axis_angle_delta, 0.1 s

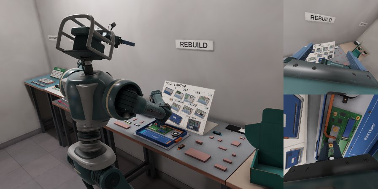R 498 40 36, 0 -1 -100, -89 -46 1, 16. L 425 134 583, 74 -56 -37, -57 -82 11, 110. Base. Camera -556 -1039 811, 61 71 -34, 73 -68 -11

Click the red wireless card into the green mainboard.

right position: 0.0 0.0 0.2; gripper: 2.6
left position: 0.0 0.0 0.0
base: 0.0 0.0 0.0
